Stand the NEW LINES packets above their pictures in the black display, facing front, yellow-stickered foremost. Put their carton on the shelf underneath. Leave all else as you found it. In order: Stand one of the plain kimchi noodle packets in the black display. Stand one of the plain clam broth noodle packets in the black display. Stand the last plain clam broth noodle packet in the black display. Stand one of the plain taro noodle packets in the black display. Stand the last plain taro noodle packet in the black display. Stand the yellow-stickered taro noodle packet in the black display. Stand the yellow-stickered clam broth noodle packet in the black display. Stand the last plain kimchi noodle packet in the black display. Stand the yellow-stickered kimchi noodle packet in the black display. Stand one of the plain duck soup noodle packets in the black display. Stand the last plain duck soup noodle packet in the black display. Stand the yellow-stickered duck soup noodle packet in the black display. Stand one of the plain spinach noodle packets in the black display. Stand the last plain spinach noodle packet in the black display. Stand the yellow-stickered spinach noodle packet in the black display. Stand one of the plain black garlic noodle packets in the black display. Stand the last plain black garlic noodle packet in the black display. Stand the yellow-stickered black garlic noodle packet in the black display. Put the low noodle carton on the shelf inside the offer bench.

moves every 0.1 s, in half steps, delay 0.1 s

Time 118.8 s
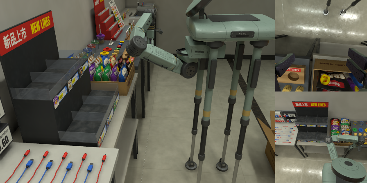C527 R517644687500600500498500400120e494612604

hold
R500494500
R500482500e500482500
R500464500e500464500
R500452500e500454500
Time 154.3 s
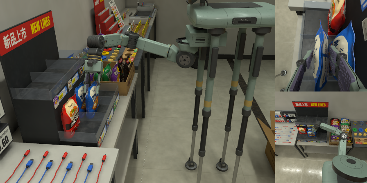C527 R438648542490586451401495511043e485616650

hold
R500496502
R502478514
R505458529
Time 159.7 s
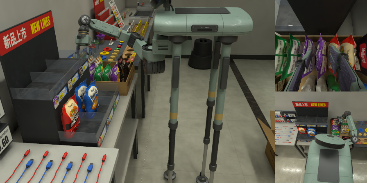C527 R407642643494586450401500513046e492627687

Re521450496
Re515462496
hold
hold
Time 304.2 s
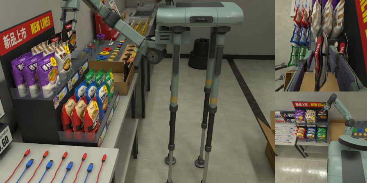C527 R407579588490587451401496512039e455587672

hold
hold
hold
R496520502
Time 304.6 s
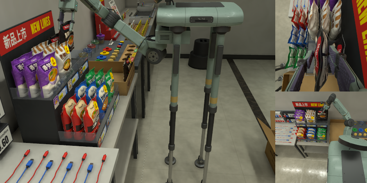C527 R405579587489586451401495512039e454587670

R492542503500498500500
R489556505
R490558503500498500500
R490550503
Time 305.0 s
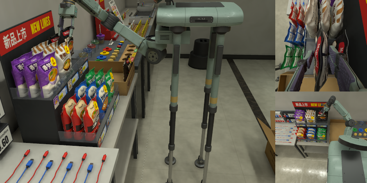C527 R403589588490586451401495511039e452591674

R488536501500498500500
R492522501
R498510502500500500510
R500502502500500500507
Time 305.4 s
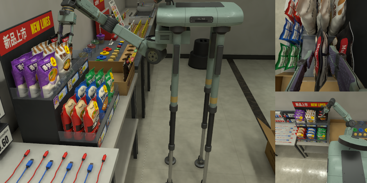C527 R401596588490586451401495510039e450596677

R500500500
hold
R502496502
R504480515
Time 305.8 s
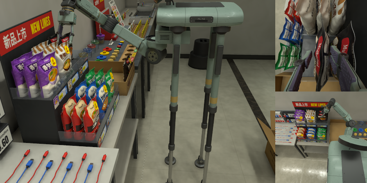C527 R401596588490586451401495510046e450596677

R505458529
R507438545
R509430560
R505450577
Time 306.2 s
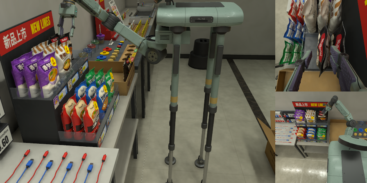C527 R403586595490586451401495510046e453592678

R499482591
R499518595500500498500
R503544593
R515556588500500498500
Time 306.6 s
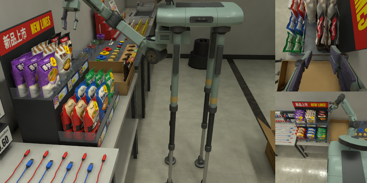C527 R403584615490586450401495510046e457592687

R528558584
R541558577500500496500
R554558573
R563556566e565536580
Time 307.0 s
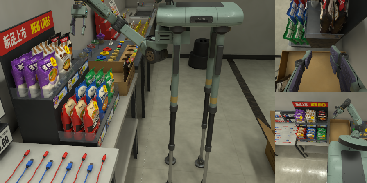C527 R410597633491586450401496511046e464604706

R571554559502500498500e575532578
R576552554e569538565
R578554552500500496500e585530563
R579552550e592528557
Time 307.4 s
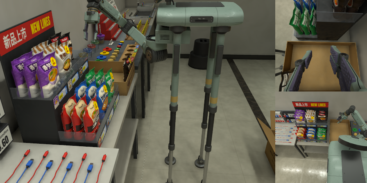C527 R426609645491587451401496511046e479613722

R581550548
R579552548500500496500
R579552550
R581552550e597548532
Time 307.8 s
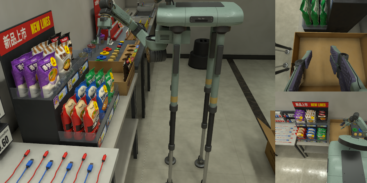C527 R444620656492587451401498512046e498623733

R581552550e612538526
R581550550500500496500e607544517
R579550550e614540508
R575550549e615536500
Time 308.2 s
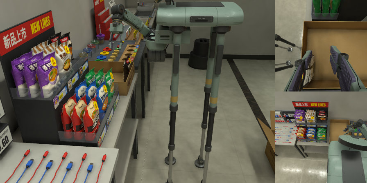C527 R462632666493587450401499512046e520633739

R567544544e614520490
R552534535e586516486
R539524525e564506486
R519512512e531498492
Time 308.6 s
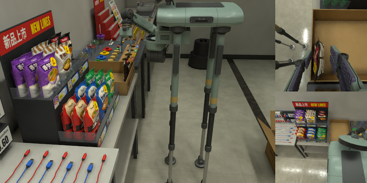C527 R475640675493586450401499512046e545640737

R506504503500500498500e510496497
hold
hold
R500522500
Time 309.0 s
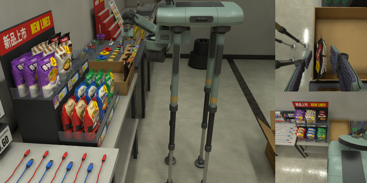C527 R477641676494587450401500512046e549640735

R500546500
R500558500e519534492
R500560500500502500500e540510487
R500554498e534510488
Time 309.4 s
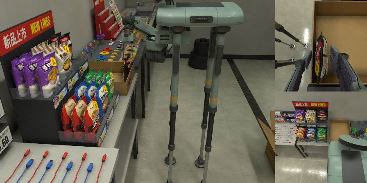C527 R477651676494586450401500512046e551646735

R502544500e517518490
R500530500
R500514500
R500506500
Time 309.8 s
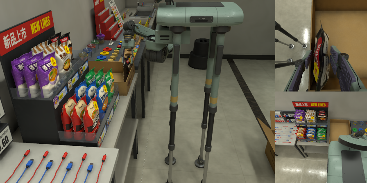C527 R477660675493586450401500513046e556649733

hold
hold
R500500500500500500490
hold
hold
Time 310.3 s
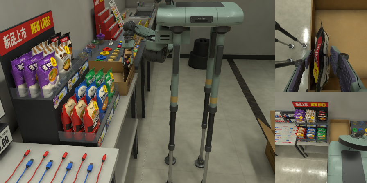C527 R477660676493587450401500513046e556650732

hold
hold
hold
hold
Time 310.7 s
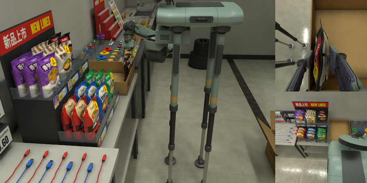C527 R477660676493587450401500513040e556650732

Re488514501
Re476534501
Re470542500
R500488500
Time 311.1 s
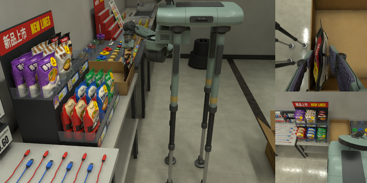C527 R477660676493587450401500513039e553656733

R500464498e503450506
R500438496e513410510
R499414490e497408510
R498402482
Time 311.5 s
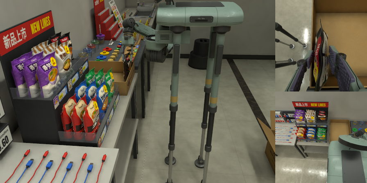C527 R477653675494587451401500513039e553646734

R496396469500500500500
R496406451e466412502
R492416431e462410497
R490434414498500502500e459418493
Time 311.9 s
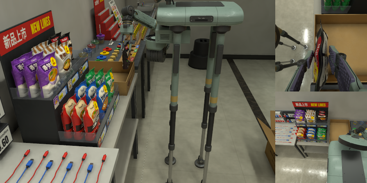C527 R476632669493587451401500513039e547627735

R489458404
R486468396498500502500e433436490
R480468397e427434485
R470460402
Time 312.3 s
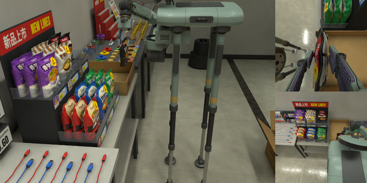C527 R474620648493587452401499513039e536609733

R460448413498500502500e403438472
R453436426e376464473
R443428437498500502500e361478465
R440426442e364484455
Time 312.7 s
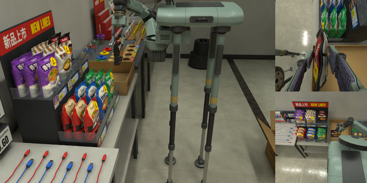C527 R465609629492587451401498513039e514596727

R438428444500500504500e372486444
R434432444e379490433
R434436444e385494422
R431440441e395496415
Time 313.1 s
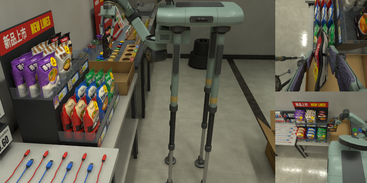C527 R452593617492587451401497512039e485592715

R427446439e420484414
R425456435500500504500e432486411
R422466432e444486413
R420480432e457486418
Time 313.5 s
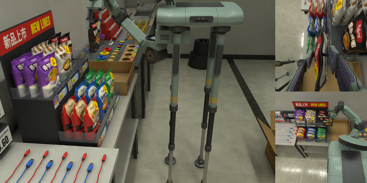C527 R436581603491587451401497512039e465589695

R421490436e456500418
R432500443500500504500e462508429
R447506457
R467504474
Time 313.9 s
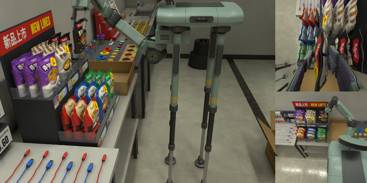C527 R418579588491587451401496512039e454588674

R485502492
hold
hold
hold
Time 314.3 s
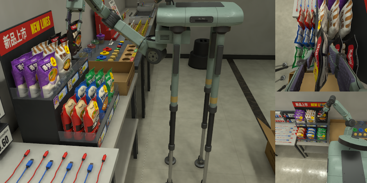C527 R415579586490587451401495512039e454588673

R500520500
R500542500500498500500
R498556502
R498558502500498500500
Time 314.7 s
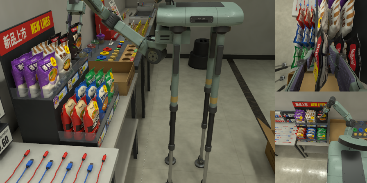C527 R415584586490587451401495511039e453591676

R498550502
R496538502
R498522502
R500510500500500500510
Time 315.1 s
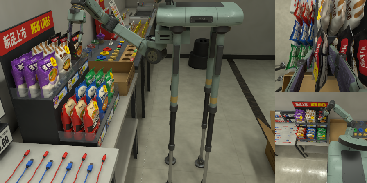C527 R414595586490587451401495511039e451597681

R500502500500500500506
hold
hold
R502496502
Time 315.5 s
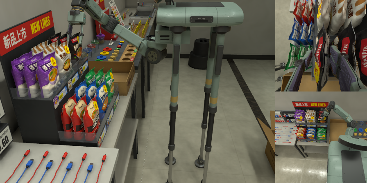C527 R414596586490587451401495511046e451598681

R505478513
R505454527
R507430541
R514420550
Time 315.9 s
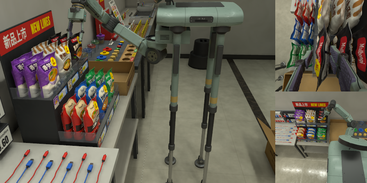C527 R415589590490587451401495510046e454594682

R531430556
R551454559
R566504550500500498500
R574550541500500496500
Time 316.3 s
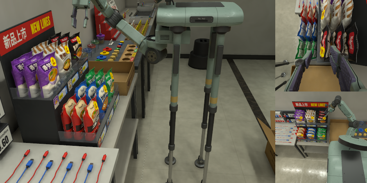C527 R422577601490587451401494511046e458589685

R567572544
R558576553498500496500e515568576
R547578562e517576573
R541580563500500496500e524576569
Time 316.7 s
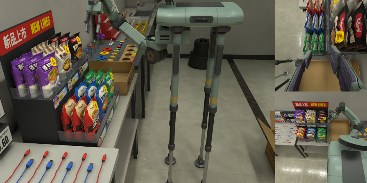C527 R436589611491586450401496511046e463600702

R551582542500500496500
R567580516500500496500
R577576499502500496500
R578570489500500496500
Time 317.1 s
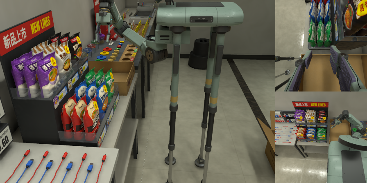C527 R450609620492586450401498512046e470618717

R562556485500500496500
R548542486
R527522491
hold
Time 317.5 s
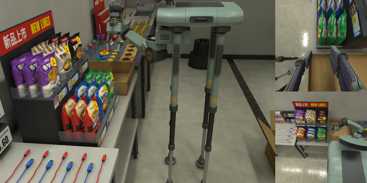C527 R462619617493587451401499513046e472621719

hold
hold
B499501498
B497503494
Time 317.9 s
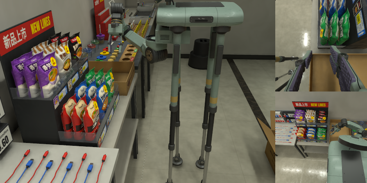C527 R463620617494587451401500512046e472621720

B493505488
B489508480
B486512473
B483515467
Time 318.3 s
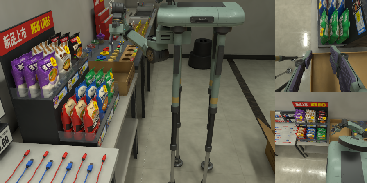C527 R465620619492587451401500516046e477621721

B480517461
B477520455
B474522449
B471524444
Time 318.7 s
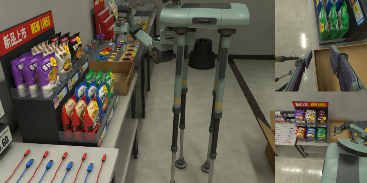C527 R470620624486587452404500527046e494621724

B469527439
B467530435
B465532430
B464533428
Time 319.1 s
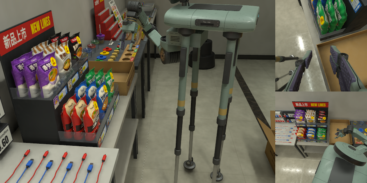C527 R482620632477587456411500546046e530621724

B462534425
B461535422
B460536420
B460536420
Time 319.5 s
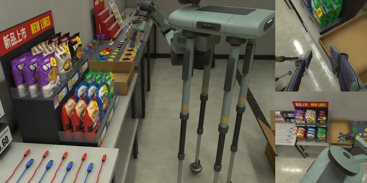C527 R496620637467587463425500566046e565621716

B459538417
B459538418
B460537419
B460536420
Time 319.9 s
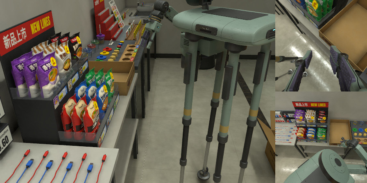C527 R510620639460587471441500580046e591621703

B461535422
B462535424
B464533428
B465532430
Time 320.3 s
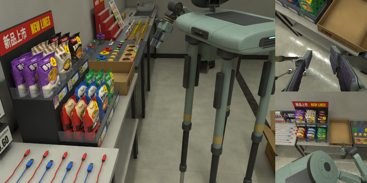C527 R526620637454587481461500592046e620621681

B467529434
B468528437
B470526442
B473523448
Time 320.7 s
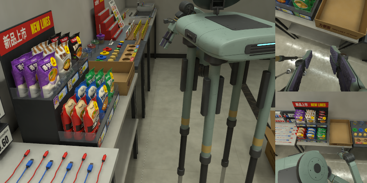C527 R539620634451587491481500598046e639621657

B477520454
B479518458
B482515465
B485512472
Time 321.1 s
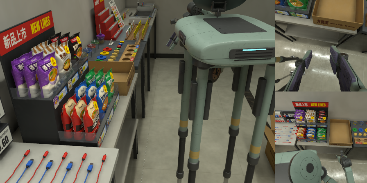C527 R547620629450587498496500600046e650621637

B488509478
B492506485
B496504492
hold
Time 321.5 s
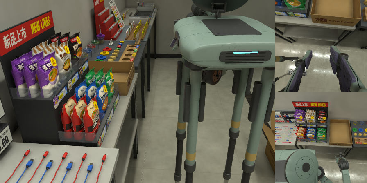C527 R551620626450587502503500600046e654621628

hold
hold
hold
hold
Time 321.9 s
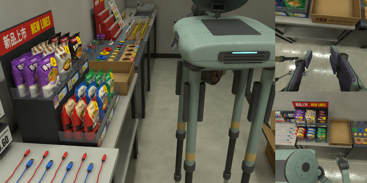C527 R551620626450587502503500600046e654621627

R489504505500492502486
R477510509498484502500
R464516514496476503500
R455520519495468505500
